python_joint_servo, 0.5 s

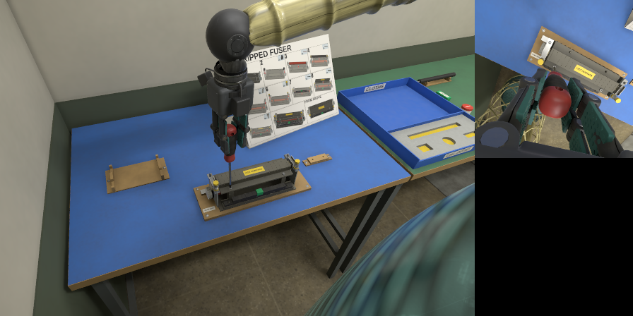R joints 118 55 60 128 -81 -76 -106, 576 -217 239, -1 0 -100, -13 -99 0, 31. Torso joints 703. Base. Camera 174 101 671, 55 -47 -69, -63 -78 3
arm.servo_j([2.055, 0.969, 1.050, 2.229, -1.418, -1.326, -1.845])
arm.gripper.move(0.031)
torso.move(0.703)
base.move(0.000, 0.000, 0.000)

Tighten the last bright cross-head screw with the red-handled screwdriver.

arm.servo_j([2.082, 0.964, 1.009, 2.233, -1.420, -1.300, -0.822])
arm.gripper.move(0.022)
